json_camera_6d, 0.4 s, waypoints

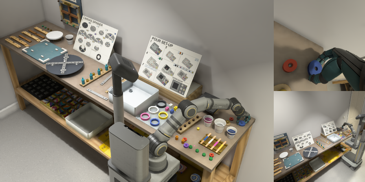R 664 199 2009, 0 79 61, 95 -20 26, 41, tips 13 11 105, 20 64 105, 5 64 105. Base. Camera 2248, -1 -79 -61
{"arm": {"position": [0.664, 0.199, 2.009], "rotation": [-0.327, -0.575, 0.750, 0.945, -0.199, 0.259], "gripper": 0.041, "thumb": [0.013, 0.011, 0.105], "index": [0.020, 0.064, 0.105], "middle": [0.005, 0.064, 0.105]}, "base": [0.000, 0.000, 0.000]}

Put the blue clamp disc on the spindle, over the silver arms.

{"arm": {"position": [0.646, 0.156, 1.952], "rotation": [-0.327, -0.575, 0.750, 0.945, -0.198, 0.260], "gripper": 0.026, "thumb": [0.013, 0.022, 0.104], "index": [0.019, 0.059, 0.105], "middle": [0.005, 0.058, 0.104]}, "base": [0.000, 0.000, 0.000]}
